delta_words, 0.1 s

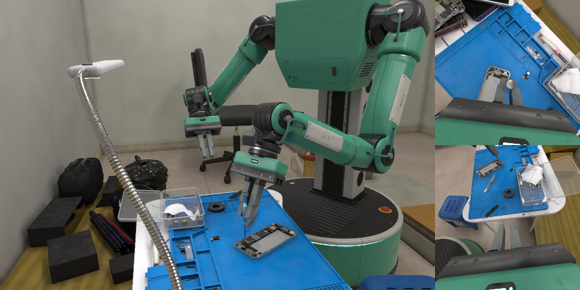R -39 308 962, 16 72 -67, -97 0 -23, 11. L 51 336 639, -31 88 -35, -75 0 66, 9. Camera 410, -1 28 96, 100 3 0

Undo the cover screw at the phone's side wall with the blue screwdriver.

R right 0 L left 2 down 5 away 2 tipaway 1 ccw 22 close 8
